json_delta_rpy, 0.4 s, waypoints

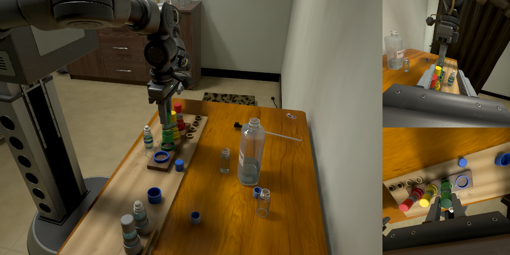R 487 -49 141, 0 0 -100, 0 -100 0, 25. L 445 95 159, 17 -99 0, -99 -17 0, 52. Base. Camera 794 -728 590, -26 79 -55, 95 31 -2

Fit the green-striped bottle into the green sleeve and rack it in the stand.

{"right": {"position": {"x": -3.2, "y": 0.2, "z": -15.9}, "grip": 0.09}, "left": {"position": {"x": -0.1, "y": -0.3, "z": 0.0}}}
